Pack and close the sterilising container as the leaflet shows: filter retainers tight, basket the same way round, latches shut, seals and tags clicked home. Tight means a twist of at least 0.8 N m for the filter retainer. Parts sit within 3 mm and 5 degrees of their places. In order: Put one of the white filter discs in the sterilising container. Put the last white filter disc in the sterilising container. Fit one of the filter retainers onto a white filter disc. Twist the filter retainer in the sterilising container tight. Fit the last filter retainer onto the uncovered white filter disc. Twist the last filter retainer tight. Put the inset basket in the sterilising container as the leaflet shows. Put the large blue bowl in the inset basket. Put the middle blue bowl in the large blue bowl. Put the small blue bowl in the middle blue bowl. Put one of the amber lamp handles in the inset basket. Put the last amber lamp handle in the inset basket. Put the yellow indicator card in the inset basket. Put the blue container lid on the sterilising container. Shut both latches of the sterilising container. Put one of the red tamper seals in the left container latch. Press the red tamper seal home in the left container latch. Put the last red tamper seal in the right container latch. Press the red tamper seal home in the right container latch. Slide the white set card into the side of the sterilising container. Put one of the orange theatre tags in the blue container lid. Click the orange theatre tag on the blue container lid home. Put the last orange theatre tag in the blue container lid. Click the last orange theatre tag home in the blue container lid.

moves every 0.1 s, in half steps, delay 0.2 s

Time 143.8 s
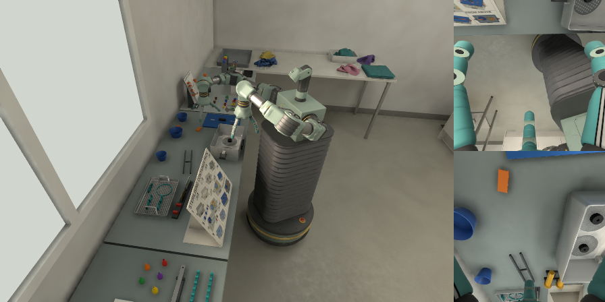C538 R466745661501600500575499433142t500391627i595555629m404555629e518695707 L526701548500600500465500594142t500582647i571459647m429459647e573659499

B524509538
B531512550
B537515559
B541517567
B544519572
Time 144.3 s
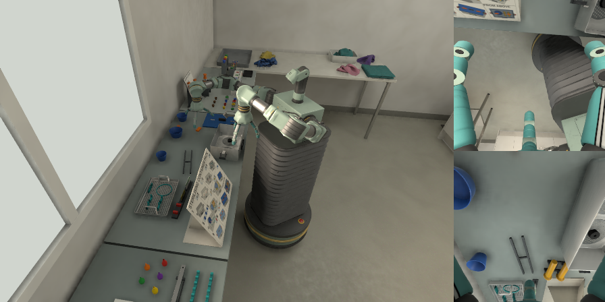C538 R453745636501600500581499442142t500391627i595555629m404555629e499695687 L525701531500600500455500589142t500582647i571459647m429459647e578659487

B546520575
B546520575
B544519573
B541517569
B537515562
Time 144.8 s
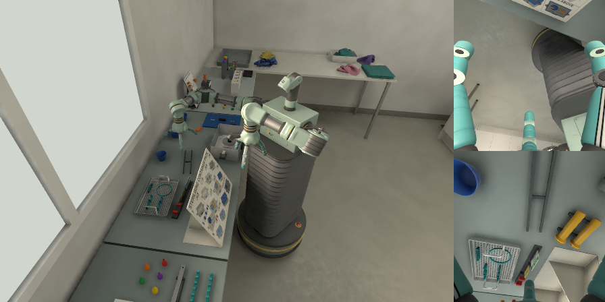C538 R434745571501600500594499466142t500391627i595555629m404555629e465695634 L531701489500600500433500574142t500582647i571459647m429459647e594659461

B532513552
B525510541
B517507528
B509504515
hold
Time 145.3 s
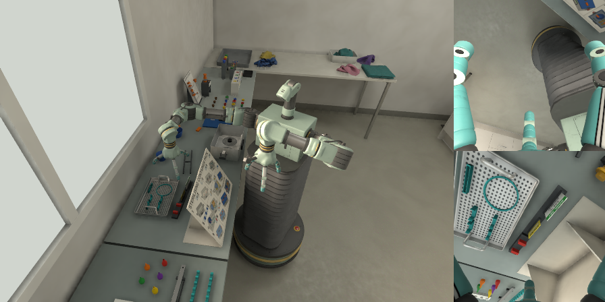C538 R432745516501600501599499487142t500391627i595555629m404555629e449695585 L545701457500600500418500558142t500582647i571459647m429459647e612659444

hold
hold
hold
hold
hold
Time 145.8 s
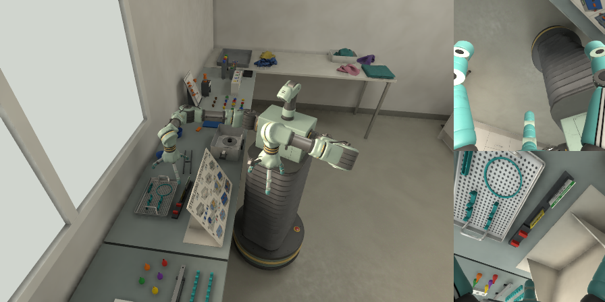C538 R433744511501600500599499490142t500391627i595555629m404555629e448695579 L548700455500600500417500556142t500582647i571459647m429459647e615659442

hold
hold
hold
R491514495t500505504i495497504m505497504
R477534483
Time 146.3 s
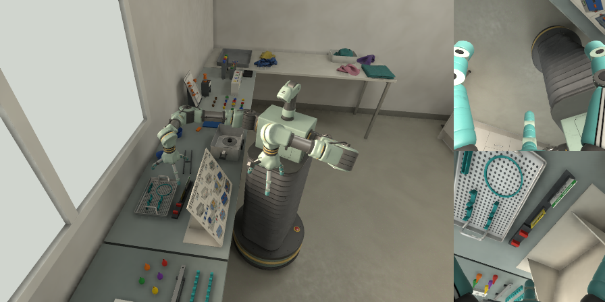C538 R433745510501600500599499490142t500391627i595555629m404555629e448695579 L547701454500600500417500555142t500582647i571459647m429459647e615659442

R460562472i495497504
R446580464t500506505i495498503m504497503
R441588463i496498502m504497502
R446582464i496498502m504498502
R457564473499500504500m502499501 L504498501
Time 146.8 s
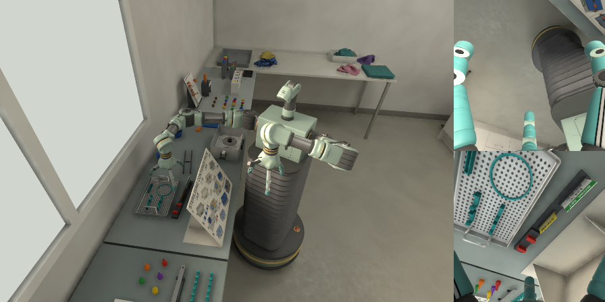C538 R427754506501600500599499490142t500397632i590552633m410552633e448700573 L547701454500600500417500556142t500582647i571459647m429459647e615659442

R471544481t500508504i490494506m509495506
R484524490t500501501i500500501m501499501
Rt500499500
Ri504502497m497502498
hold
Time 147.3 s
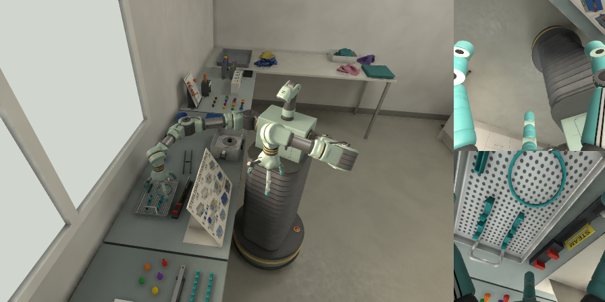C538 R417768500500600500599500490142t500405637i582547638m417548637e449706564 L547701454500600500417500556142t500582647i571459647m429459647e615659442

hold
hold
R500516500
R497538500
R496556499499500499500
R494560500
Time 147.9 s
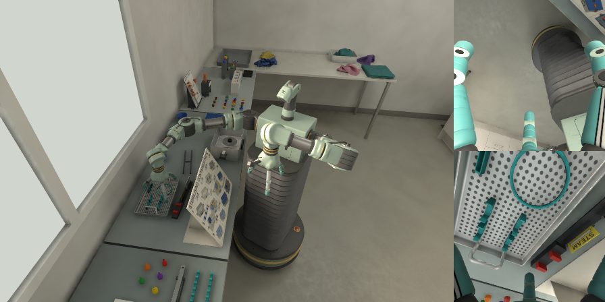C538 R417770500499600500599501490142t500401636i586549635m415549636e449707564 L547701454500600500417500556142t500582647i571459647m429459647e615659442

R497554500
R500544500500500500500
R503536500
R503528500
R503518503
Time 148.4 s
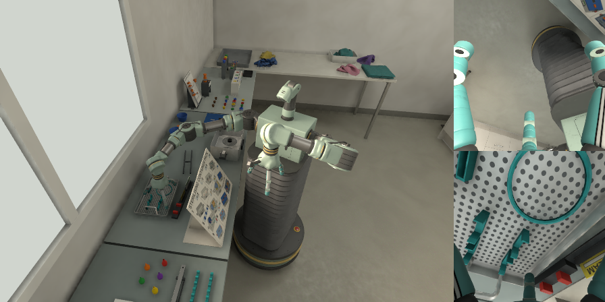C538 R415782500501600500599499490142t500401636i586549635m415549636e450714561 L547701454500600500417500556142t500582647i571459647m429459647e615659442

hold
R503500503
hold
Ri500500501
Rt500497496i504502498m496502497
Rt500489490i511507492m488506491
Rt500488489i512507491m487507490
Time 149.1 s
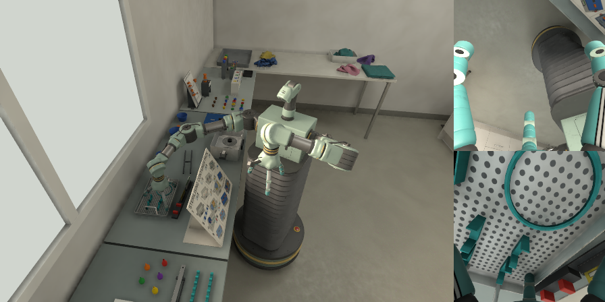C538 R415785500500600500599500490142t500400635i586549635m414550635e450716561 L547701454500600500417500556142t500582647i571459647m429459647e615659442

Rt500492494m493504495
Rt500492494m497504497
Rt500491493i503505495m498505497
Rt500490492m498505496
Rt500489491i503506494m498506495
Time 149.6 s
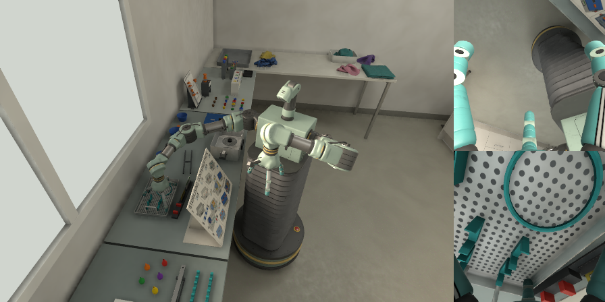C538 R415786500500600500599500490142t500396631i596552630m405552630e450716561 L547701454500600500417500556142t500582647i571459647m429459647e615659442

Rt500489490i503507494
Rt500488489m498507494
Rt500487489
Rt500486488i502508494m498508494
Rt500485488i502509494
Rt500485487m496509493
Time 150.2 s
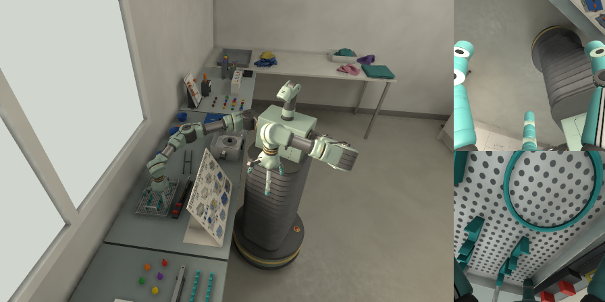C538 R415786500501600499599499490142t500396630i596552629m406552630e450716561 L547701454500600500417500556142t500582647i571459647m429459647e615659442

Rt500484486i503510493m495510492
Rt500483485i503511493m495511491
Rt500483484
Ri503511492m494512490
Rt500482483
Rt500481483i503512491m494513489
Ri504512490
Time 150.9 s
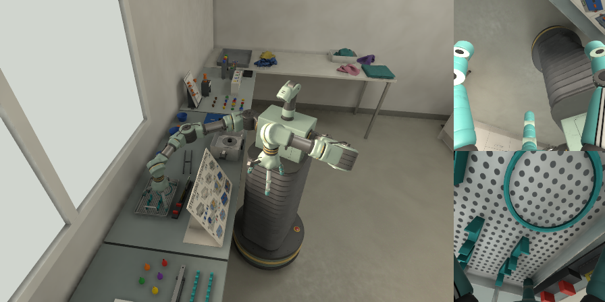C538 R415786500500600500599499490142t500396630i595553630m406552631e450716561 L547701454500600500417500556142t500582647i571459647m429459647e615659442

Rt500480481m494514487
R504492501t500479481m493514486
R503478500t500479480i504512490m493515485
R503460500t500478479m493515484
R503438500t500477478i505512490m493515484
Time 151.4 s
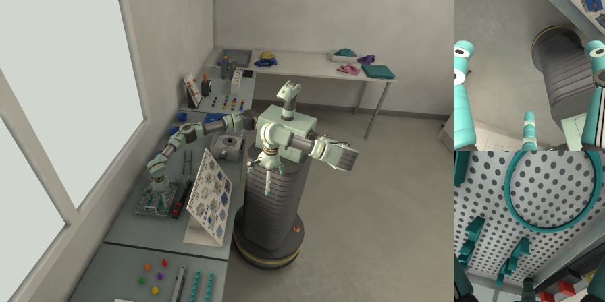C538 R415786500500600500599500490142t500397631i595554629m406552632e450716561 L547701454500600500417500556142t500582647i571459647m429459647e615659442

R504420501t500477477m493515483
R504402501t500476476i506512489m493515482
R504386501t500475475i506512488m493515481
R504378501t500474474i506512487m493514480
R504378501m493514480
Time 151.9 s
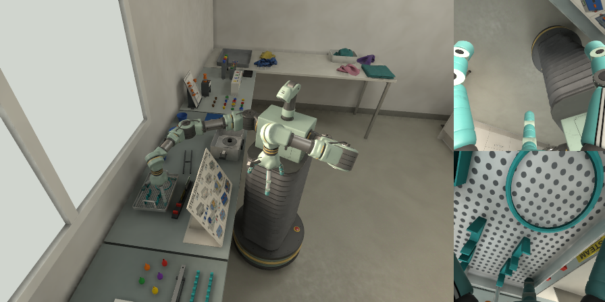C538 R415772500501600500599499490142t500398632i595554631m406553632e450710562 L547701454500600500417500556142t500582647i571459647m429459647e615659442

R504390501i506512486m493514480
R503404500t500474473i506512485m493514480
R503424503i506512484m493514480
R504444501t500473472i506512484m493514480
R504466501i506512483m494515480
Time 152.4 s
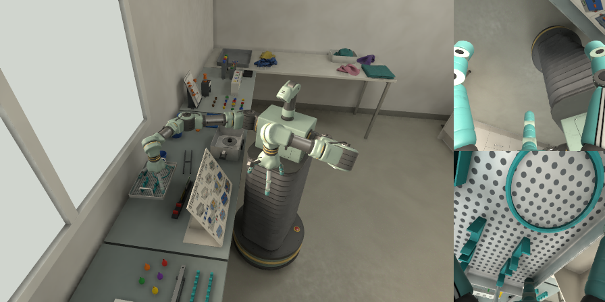C538 R415750500501600500599499489142t500398631i595554631m406554632e450697562 L547701454500600500417500556142t500582647i571459647m429459647e615659442

Rt500473472i507512481m494515480
Rt500472472i507512481m494515480
Ri506512482m493514480
Ri506512481m493514480
Rt500472471i506512482m493514480
Rt500472471i506512482m493514480
Rt500472471i506513482m493514480
R504492501t500472471i506513482m493515480 B498499500
Rt500471471i506513482m493515480 B497498499
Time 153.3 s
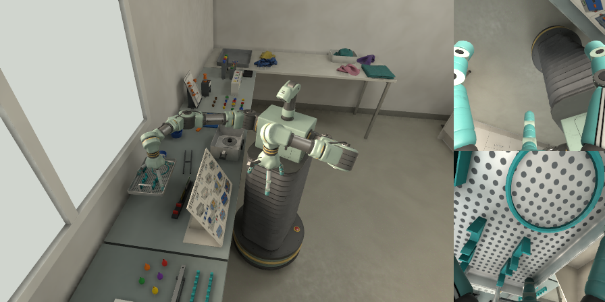C538 R415745500501600500599499490142t500398631i595554630m407554632e450693561 L547701454500600500417500556142t500582647i571459647m429459647e615659442

Ri506513481m493514480 B496498498
Ri506513482m493514480 B495498498
Rt500471469i506513481m493515480 B494497498
Ri506513482m493515480 B493496498
Rt500471469i506513482m493514480 B492496498
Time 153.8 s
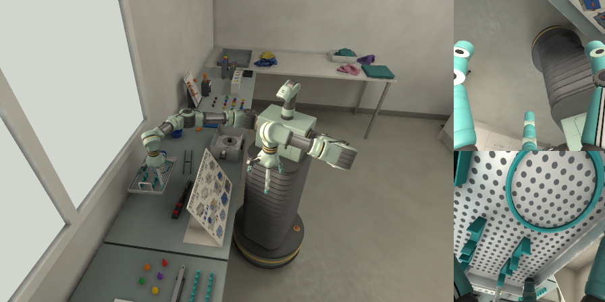C538 R415745503501600500599499489142t500398632i595554630m407554632e451693564 L547701457500600500417500556142t500582647i571459647m429459647e615659444

Rt500470469i506513482m493514480 B492495497
Ri506513482m493514480 B491495497
Rt500470468i506513481m493515480 B491495497
Ri506513482m493515480 B491495497
Rt500470467i506513481m493515480 B491495497
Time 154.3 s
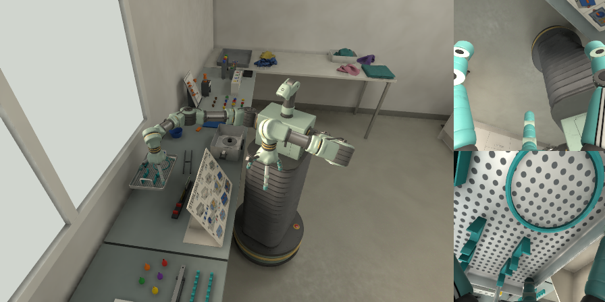C538 R415745510501600500599499488142t500398631i595554630m406554632e451693570 L546701462500600500418500557142t500582647i571459647m429459647e614659449

Rt500470467i506513481m493515480 B491496497
Rt500470467i506513481m493515480 B491496497
Rt500470467i506513481m493515480 B491495497
Rt500470467i506513481m493515480 B492495497
Rt500470468i506514482m493515480 B493496498
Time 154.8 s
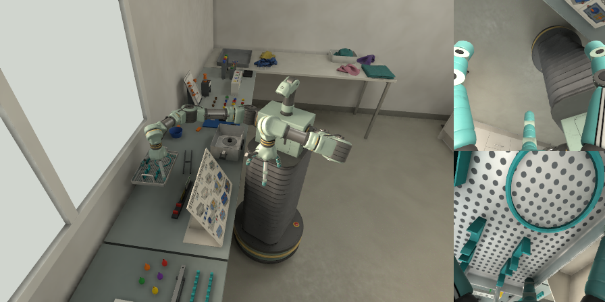C538 R415745517501600500599499487142t500398630i595554630m406554632e452693577 L546701468500600500418500558142t500582647i571459647m429459647e613659454

Rt500470468i506514482m493515480 B494497498
Rt500470468i506514482m494515480 B495498498
Rt500469467i506514481m494515480 B496498498
Rt500469467i506514481m494515480 B497498499
Rt500469467i505514481m494515480 B498499500
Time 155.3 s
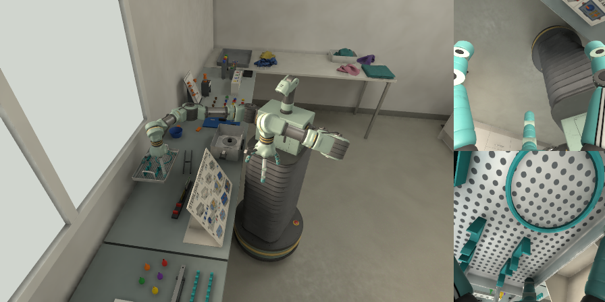C538 R415745523501600500599499486142t500398630i595554630m406554632e452693582 L545701472500600500419500558142t500582647i571459647m429459647e613659458

Rt500470467i505514481m494515480
Rt500470467i505514481m494515480 B499500500
Rt500469467i505514481m494515480 B498499499
Rt500469468i505514481m494515480 B497498499
Ri505514481m494515480 B496498499
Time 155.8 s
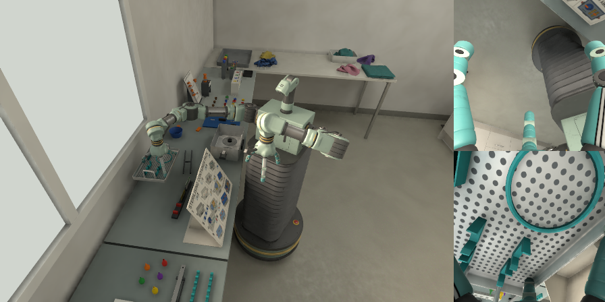C538 R415745524501600500599499486142t500398630i595554630m406554632e453693584 L546701473500600500419500558142t500582647i571459647m429459647e613659459

Ri505514481m494516480 B495497498
Rt500470467i505514481m494516480 B494497498
Rt500469467i505514481m494515480 B493496498
Rt500469468i505514481m494515480 B493496497
Ri505514481m494516480 B492496497
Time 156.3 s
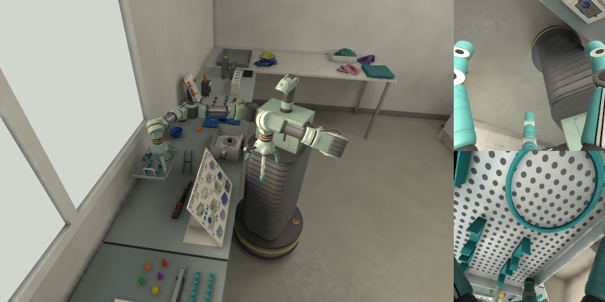C538 R415745528501600500599499485142t500398629i595554630m406554632e453693587 L545701477500600500419500559142t500582647i571459647m429459647e612659461

Rt500470467i505515481m494516480 B491496497
Rt500469467i505515481m494516480 B491495497
Rt500469468i505515481m494516480 B491495497
Ri505515481m494516480 B491495497
Rt500469467i505515481m494516480 B491495497
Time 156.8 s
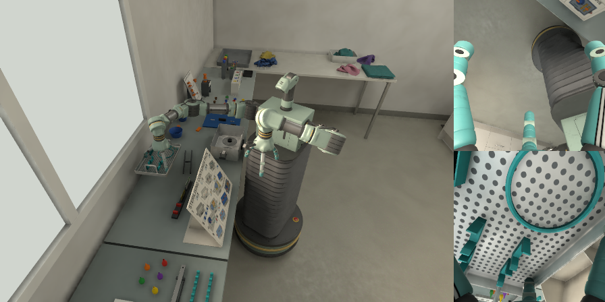C538 R415745535501600500599499484142t500398630i595554631m406554632e454693594 L545701482500600500420500560142t500582647i571459647m429459647e612659466

Ri505515481m494516480 B491495497
Rt500469467i505515481m494516480 B491495497
R503496500500500500500i505515481m494516480
R502498494t500469467i505515481m494516480
Rt500469467i505515481m494516480 L503500497
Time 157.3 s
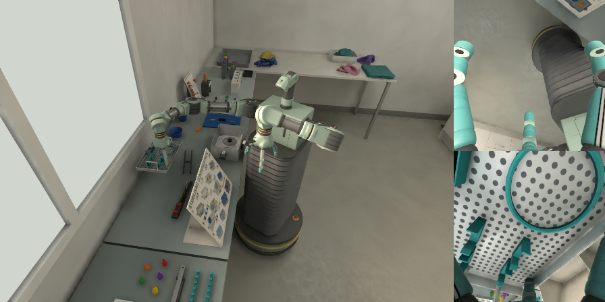C538 R416745540501600499599499484142t500398630i595554630m406554632e454693599 L545701487500600500420500560142t500582647i571459647m429459647e611659470

Rt500469467i505515481m494516480
Rt500469467i505515481m494516480
Ri505515481m494516480
Rt500469467i505515481m494516480
Ri505515481m494516480
Rt500469467i505515481m494516480
Rt500469467i505515481m494516480
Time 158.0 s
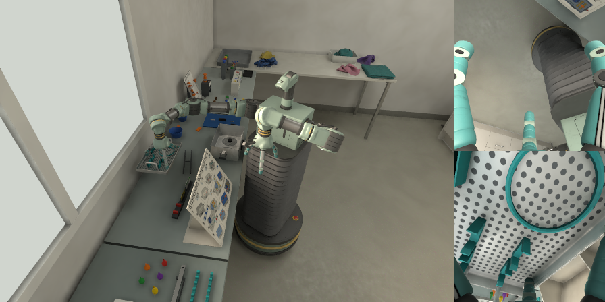C538 R416745539501600500599498484142t500398630i595554630m406554632e454693598 L545701486500600500420500560142t500582647i571459647m429459647e611659470

R504496501500500500500t500469467i505515481m494516480
Rt500469467i505515481m494516480
Ri505515481m494517480
Rt500469467i505515481m494517480
Ri505516481m494517480
Rt500469467i505515481m494516480
Ri504516481m494517480
Rt500469467i505515481m495516480
Rt500469467i505515481m495517480 B501501500
Rt500468467i505515481m495516480 B503502501
Ri505515481m495516480 B500500500
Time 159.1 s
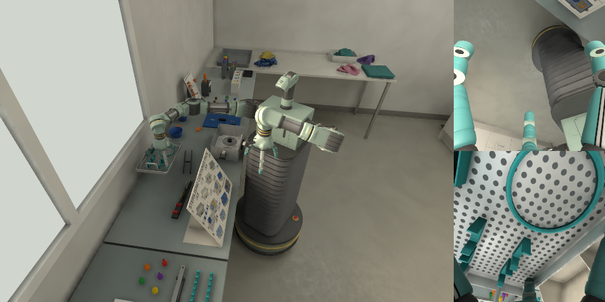C538 R416746539502600500599498484142t500398630i595555630m406554632e454694598 L545701486500600500420500560142t500582647i571459647m429459647e611659470

Rt500469466i505515481m495516480
Rt500469466i505515481m495517480
Rt500468467i505515481m495516480
R503492503i505515481m495516480 B502501500
Rt500468467i504515481m494516480 B504502501
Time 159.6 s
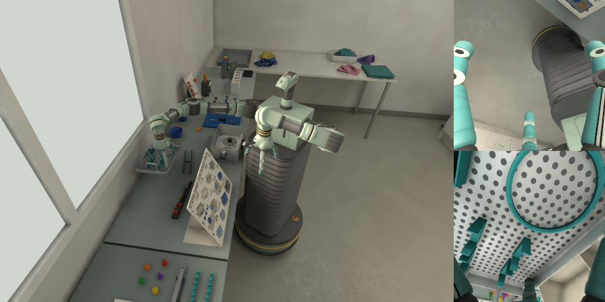C538 R416746539502600500599498484142t500399629i595555630m406554631e454694598 L545701486500600500420500560142t500582647i571459647m429459647e611659470

Ri504515481m494516480 B505502502
Rt500468466i505515481m495516480 B504502502
R503496503500500500500t500468466i505515481m495516480
Rt500468467i505515481m495516480
Ri505515481m494516480
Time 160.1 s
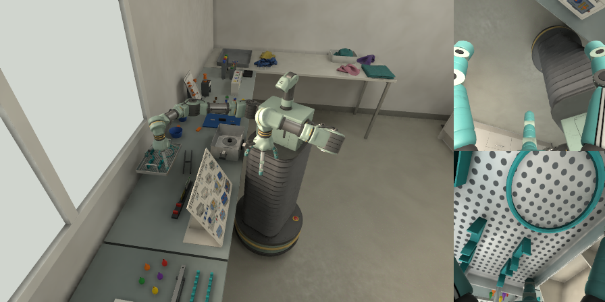C538 R416746537502600500599498484142t500399630i595555630m406554631e454694597 L545701484500600500420500560142t500582647i571459647m429459647e612659469

Rt500468466i504515481m494516480
Ri505515481m494516480
Rt500468466i505515481m494516480
Rt500468466i505515481m494516480 B499500498
Ri505515481m494516480 B494500489
Rt500468467i505515481m494516480 B487500476
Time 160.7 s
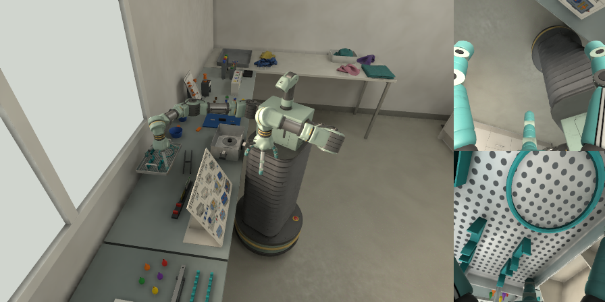C538 R416746538503600500599497484142t500399630i595555630m406554631e454694597 L545701485500600500420500560142t500582647i571459647m429459647e612659469

Ri505515481m494516480 B480500462
Rt500468466i505515481m494516480 B474500451
Rt500468466i505515481m494516480 B469500441
Ri505515481m494516480 B466501434
Rt500468466i505515481m494516480 B464501430
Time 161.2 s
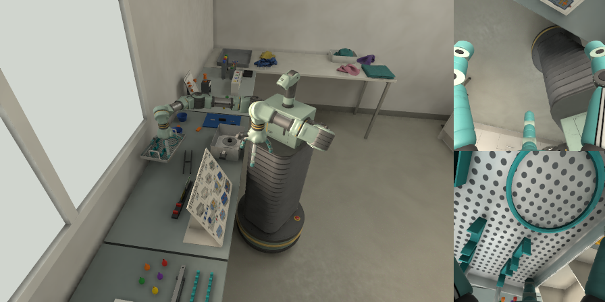C538 R417746571503600499596497471142t500399630i595555630m406554631e461694620 L538701500500600500429500571142t500582647i571459647m429459647e604659474

Rt500468466i505515481m494516480 B463501430
Rt500468467i505515481m494516480 B464501432
Ri505515481m494516480 B467501436
Rt500468466i505515481m494516480 B471501443
Ri505515481m494516480 B476500453
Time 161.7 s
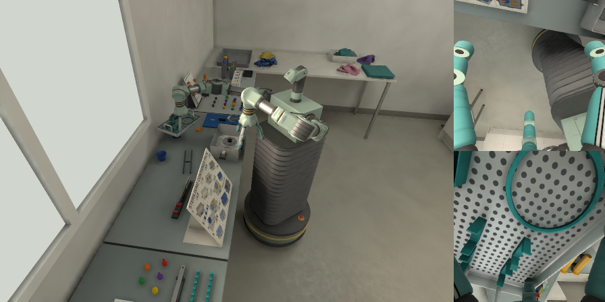C538 R433746633502600498584497446142t500398630i595555630m406554632e488694667 L531701533500600500450500587142t500582647i571459647m429459647e587659490

Rt500468466i505515481m494516480 B482500466
Rt500468466i505515481m494516480 B489500479
Ri505515481m494516480
Rt500468466i505515481m494516480
Rt500468466i505515481m494516480
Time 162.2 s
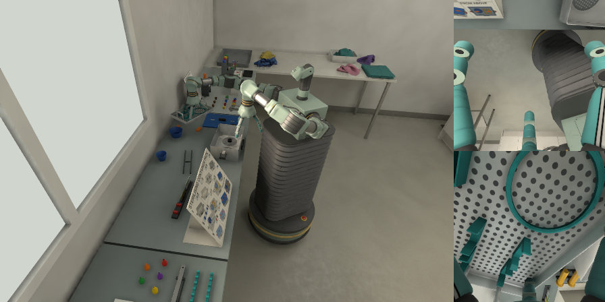C538 R448746663502600498576497435142t500398630i595555630m406554632e510694692 L531701550500600500463500593142t500582647i571459647m429459647e579659501

Ri505515481m494516480
Rt500468466i505515481m494516480
Rt500468466i505515481m494516480
Rt500468466i505515481m494516480
Rt500468467i505515481m494516480
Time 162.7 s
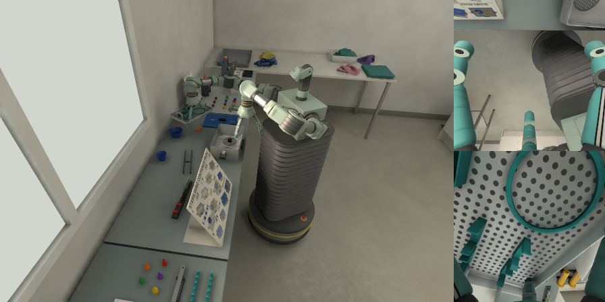C538 R447746662502600498576497435142t500399629i595555630m406554631e510694693 L530701550500600500463500593142t500582647i571459647m429459647e579659501

Ri505515481m494516480
Rt500468467i505515481m494516480
Ri505515481m494516480
Rt500468466i505515481m494516480
R506496499t500468466i505515481m494516480
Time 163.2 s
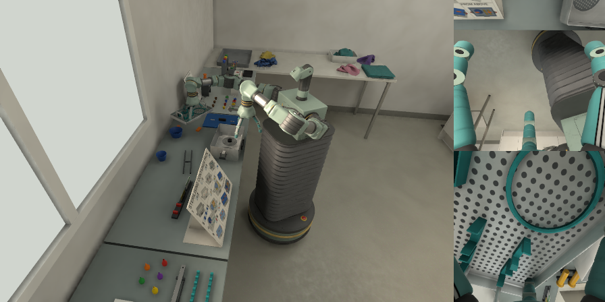C538 R447746662502600498576497435142t500398630i595555630m406554632e510694693 L530701550500600500463500593142t500582647i571459647m429459647e579659501

R504496499500500500500i505515481m494516480
Rt500468466i505515481m494516480
Rt500468466i505515481m494516480
Rt500468466i505515481m494516480
R507492497502498502500t500468467i505515481m494516480
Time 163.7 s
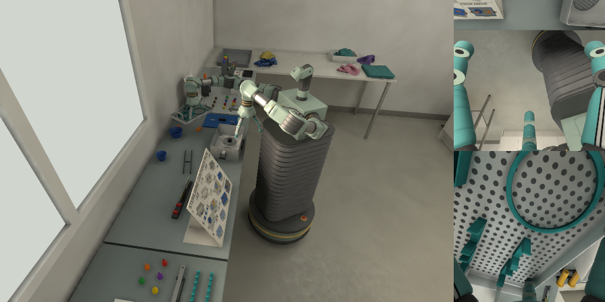C538 R447747662503600498576497435142t500399629i595555630m406554631e510694692 L530701550500600500463500593142t500582647i571459647m429459647e579659501

R513492494500488502500i505515481m494516480 L504498499
R520494487500472502500t500468467i505515481m494516480
R532496479500448502500i505515481m494516480
R541498470500428502500t500468466i505515481m494516480
R549500464499414504500t500468466i505515481m494516480
R553500460499408504500i505515481m494515480
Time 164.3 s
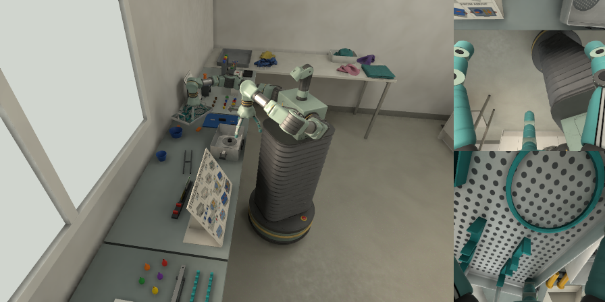C538 R449747661502600498585497447142t500398630i595555630m406554632e511694694 L530701550500600500463500593142t500582647i571459647m429459647e579659501

R558500459499404504500t500468466i505515481m494515480
R557500461500404502500t500468466i505515481m494516480
R557500461500404502500t500468466i505514481m494515480
R555500461500404502500t500468467i505514481m494515480
R555500461500404502500i505514481m494515480
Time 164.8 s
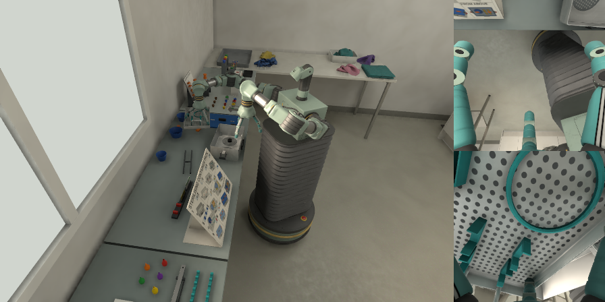C538 R460749653502600499599499514142t500399629i595555630m406554631e513694699 L530701550500600500463500593142t500582647i571459647m429459647e579659501

R555500461500404502500t500468467i505515481m494515480
R555500461498404502500i505515481m494516480
R555500461498404502500t500468466i505515481m494516480
R555502461498404502500t500468466i505515481m494516480
R555502461500404502500i505514481m494515480
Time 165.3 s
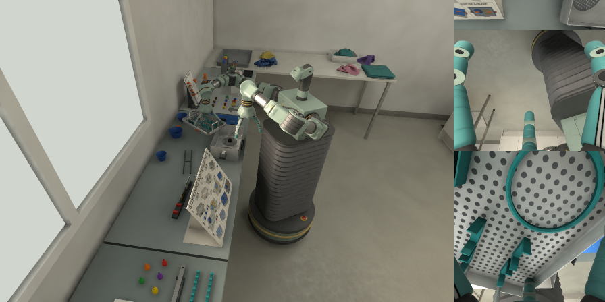C538 R471751644501600500563499577142t500398630i595555630m406554632e514692700 L530701550500600500463500593142t500582647i571459647m429459647e579659502

R556500459500404502500t500468466i505514481m494515480
R555500461500404502500t500468466i505515481m494516480
R555500461498404502500t500468466i505514481m494515480
R555502461498404500500t500468467i505514481m494515480
R555502461498404500500i505514481m494515480
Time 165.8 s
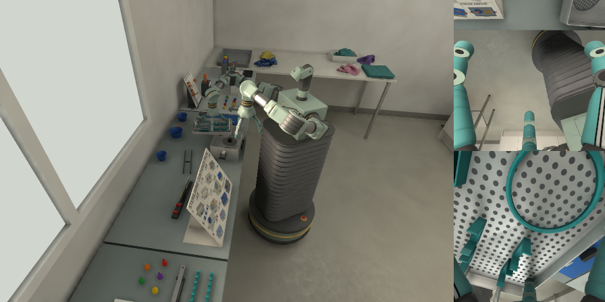C538 R483752636501600500494500600142t500399629i595555630m406554631e514691699 L530701550500600500463500593142t500582647i571459647m429459647e579659502

R555502461500404500500t500468467i505514481m494515480
R555500461500406500500i505515481m494516480
R553500460500408500500t500468466i505515481m494515480
R549500464498416500500t500468466i505515481m494516480
R544500469498426500500i505514481m494515480
